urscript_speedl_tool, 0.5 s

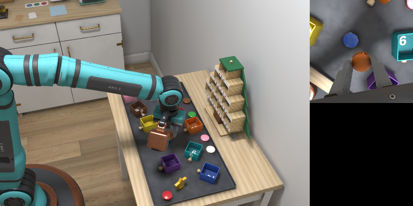R 48 959 864, 2 100 5, 95 0 -31, 34. Camera 1050, -1 68 73, 100 1 0

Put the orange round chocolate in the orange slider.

speedl(in_tool([0.169, 0.099, 0.037, 0.01, 0.21, -0.07]), a=5)
rq_move(183)
